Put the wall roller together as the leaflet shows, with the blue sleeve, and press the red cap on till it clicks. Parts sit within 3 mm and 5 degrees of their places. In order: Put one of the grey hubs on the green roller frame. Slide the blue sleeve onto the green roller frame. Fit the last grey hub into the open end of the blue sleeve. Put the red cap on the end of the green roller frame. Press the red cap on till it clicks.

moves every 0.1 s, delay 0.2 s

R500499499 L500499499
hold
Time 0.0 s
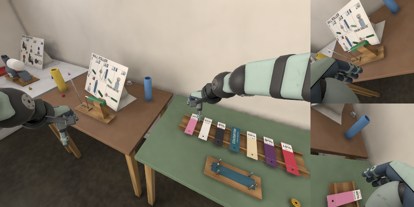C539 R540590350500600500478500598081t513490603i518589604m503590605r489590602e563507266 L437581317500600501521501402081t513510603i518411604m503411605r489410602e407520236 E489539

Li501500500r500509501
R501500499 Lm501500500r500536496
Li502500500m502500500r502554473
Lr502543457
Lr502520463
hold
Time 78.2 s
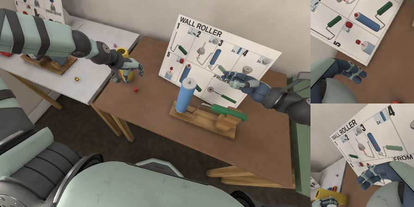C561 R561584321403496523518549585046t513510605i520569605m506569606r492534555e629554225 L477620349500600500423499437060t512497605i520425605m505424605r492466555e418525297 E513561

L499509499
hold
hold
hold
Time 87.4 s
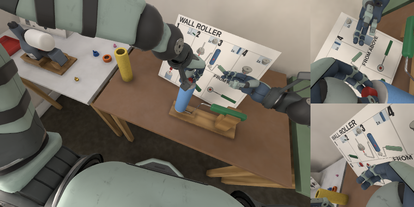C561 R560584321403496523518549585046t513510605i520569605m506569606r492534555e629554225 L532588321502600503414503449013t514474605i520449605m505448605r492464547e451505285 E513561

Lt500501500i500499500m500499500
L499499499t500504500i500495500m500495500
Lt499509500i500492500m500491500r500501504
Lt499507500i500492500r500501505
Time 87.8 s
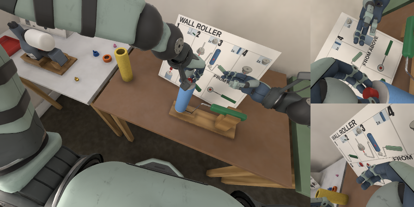C561 R561584321403496523518549585046t513510605i520569605m506569606r492534555e629554225 L532588321502600503414503449017t514476604i520447605m505446605r492464547e451505285 E513561

Lt499504500m501496500r500500506
Lr500501505
hold
L499499499r500501502
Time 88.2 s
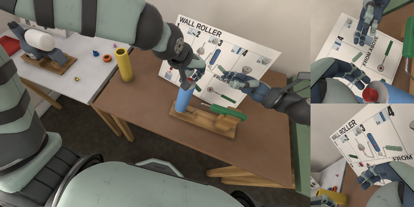C561 R561584321403496523518549585046t513510605i520569605m506569606r492534555e629554225 L532587321502600503414503449032t513483605i520439605m505438605r492465551e451505285 E513561

L499498499
L499492499r500500501
L498483499
L496477500498501499500
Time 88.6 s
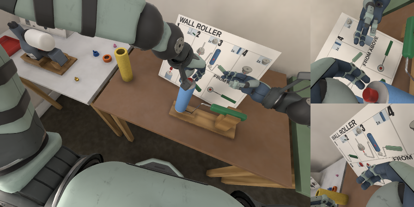C561 R561584321403496523518549585046t513510605i520569605m506569606r492534555e629554225 L532587321502600503414503449033t513484605i520438605m506438605r492466555e451505285 E513561

L492474501494503498500
L480478501492504497500
L465485501491504497500
L456490498493504498500e455511500
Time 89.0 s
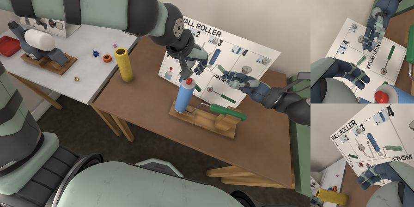C561 R560584321403496523518549585046t513510605i520569605m506569606r492534555e628554225 L530578321503600498413502451033t513484605i520438605m506438605r492466555e446504283 E513561

L454490494496503498500e451515498
L460491491e456517498
L470493492500500501500e468515498
L482496495e482510498
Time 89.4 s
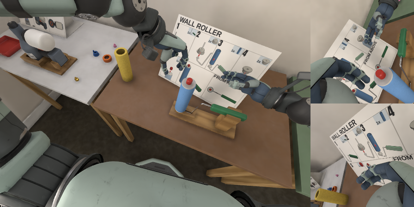C561 R561584321403496522518549585046t513510605i520569605m506569606r492534555e629554225 L514573320507599488411501455033t513484605i520438605m506438605r492466556e426509282 E513561

L493498498501500501500e494504499
hold
hold
hold
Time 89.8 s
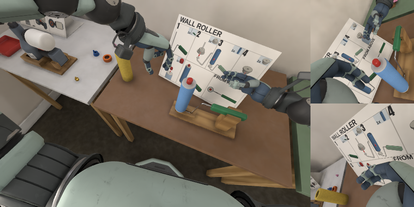C561 R561584321403496523518549585046t513510605i520569605m506569606r492534555e629554225 L505571318506599489410501455033t513484605i520438605m506438605r492466556e417514281 E513561

hold
hold
hold
hold
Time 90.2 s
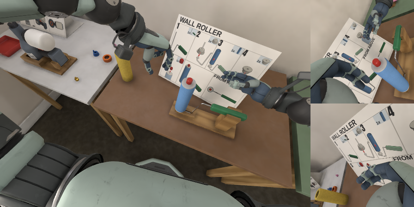C561 R561584321403496523518549585046t513510605i520569605m506569606r492534555e629554225 L505571318506599489410501455033t513484605i520438605m506438605r492466556e416514281 E513561

hold
hold
hold
hold
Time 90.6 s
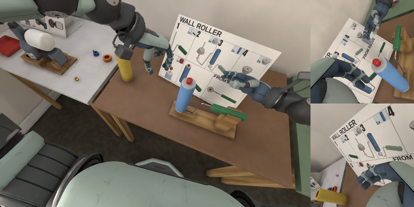C561 R561584321403496523518549585046t513510605i520569605m506569606r492534555e629554225 L505571318506599489410501455033t513484605i520438605m506438605r492466556e416514281 E513561

done
